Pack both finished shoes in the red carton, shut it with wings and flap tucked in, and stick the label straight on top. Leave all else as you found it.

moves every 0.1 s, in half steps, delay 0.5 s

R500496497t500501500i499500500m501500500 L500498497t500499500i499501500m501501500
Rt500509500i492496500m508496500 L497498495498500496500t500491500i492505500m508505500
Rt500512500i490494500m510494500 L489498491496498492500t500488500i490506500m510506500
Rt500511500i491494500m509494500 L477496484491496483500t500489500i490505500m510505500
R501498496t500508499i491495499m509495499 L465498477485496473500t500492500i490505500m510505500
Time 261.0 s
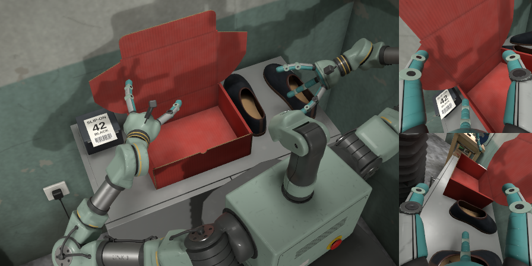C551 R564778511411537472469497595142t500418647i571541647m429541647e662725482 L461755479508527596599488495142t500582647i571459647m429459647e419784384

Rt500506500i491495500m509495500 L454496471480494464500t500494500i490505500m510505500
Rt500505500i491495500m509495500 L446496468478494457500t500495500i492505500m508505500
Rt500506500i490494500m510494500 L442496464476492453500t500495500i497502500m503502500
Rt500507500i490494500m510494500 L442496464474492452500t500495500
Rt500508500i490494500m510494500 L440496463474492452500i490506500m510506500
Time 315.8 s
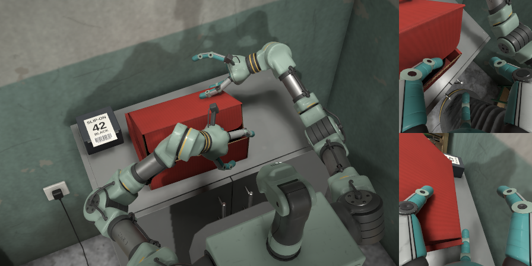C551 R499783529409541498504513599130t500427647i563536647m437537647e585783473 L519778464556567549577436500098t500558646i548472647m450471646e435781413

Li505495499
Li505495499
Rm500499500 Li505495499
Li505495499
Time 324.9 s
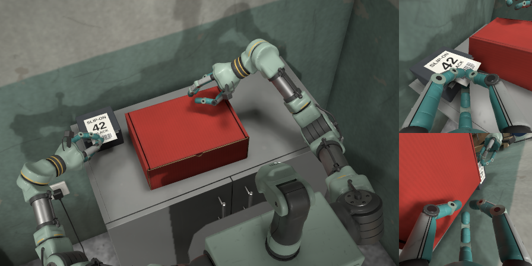C551 R492776508420559493449438560018t500483646i515509647m485508646e582781473 L417800484558531576578452460002t500507647i508495647m491495647e413792376

R501496498504496498500 L502490497500500497500t500483489i479512484m521513484
R501496498514490496500 L503478492502500491500
R501496498521484493500e480492502 L506460489502498484500e503504502
R501496498530478491500 L512438484503498477500t500482489i478513483m522514483e502506497
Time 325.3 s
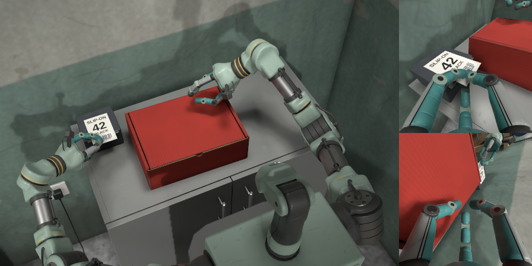C551 R492776508420559493449438560018t500483646i515509647m485508646e582781473 L417800484558531576578452460000t500505646i506497646m493495646e413792376

R500494497536474487500 L520416478502496471500t500483489i479512484m521513484e502508491
R501496498541472487500 L535402474503496467500
R501496498541472487500 L555396472503496467500
R501498498541472487500 L582406470505498471500
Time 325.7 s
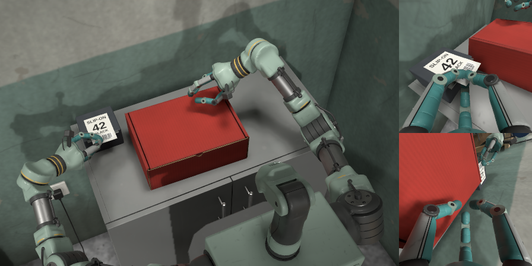C551 R492776508421560492447437557018t500483646i515509647m485508646e581780474 L417799484558529576577451459000t500505646i506497646m494495646e413793376

R501496498541472487500 L609422471503500477500
R501496498538472487500 L629442475502500481500
R501496498534476489500 L643458480500500484500
R501496498525482491500 L649472492496500486500e534540512
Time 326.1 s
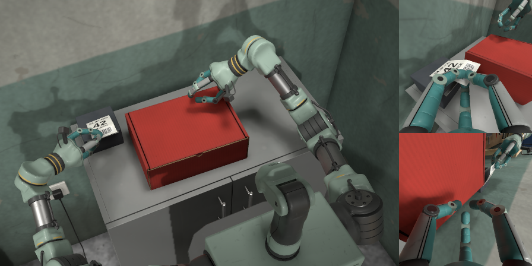C551 R492776508425566494436432536018t500483646i515509647m485508646e579778474 L420787481560519577570440460000t500505646i506497646m494495646e413795373

R501496498517488495500 L652484508490500490500e538534533
L649494524486500489500
L646502534480500490500
L635510535477500490500
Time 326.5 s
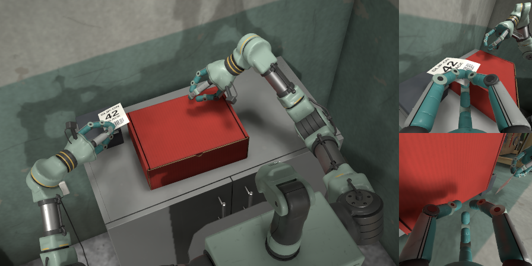C551 R492776509431572498428432512018t500483646i515509647m485508646e577775475 L436775477562511578562432460000t500505646i506497646m494495646e416800369

L619518530475500490500
L594524520473500489500
L571530510473500489500
L550532501473500489500
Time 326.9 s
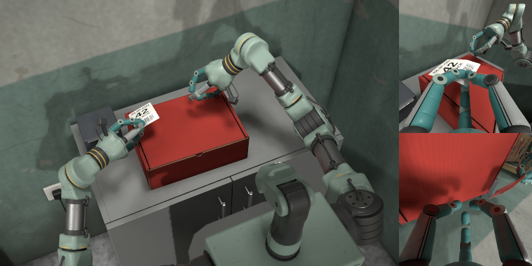C551 R492776509433574500426433501018t500483646i515509647m485508646e576775475 L459773479562511578558427464000t500505646i506497646m494495646e422805375

L535530497476500491500
L525524494482500494500
L517514495488500496500
L508508496
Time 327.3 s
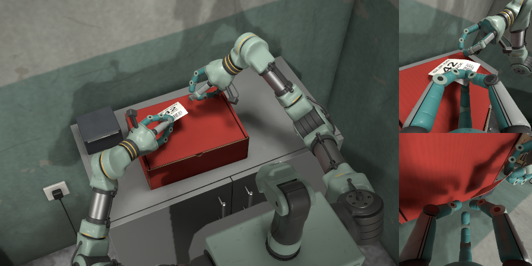C551 R492776509433574500426433500018t500483646i515509647m485508646e576775475 L476777484563518576553419475000t500505646i506497646m494495646e427806383

hold
hold
hold
hold
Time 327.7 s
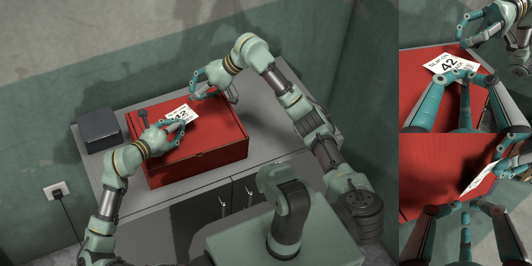C551 R492776509433574500426433500018t500483646i515509647m485508646e576775475 L482781484564524573549414485000t500505646i506497646m494495646e428807384

hold
hold
R500496497
hold
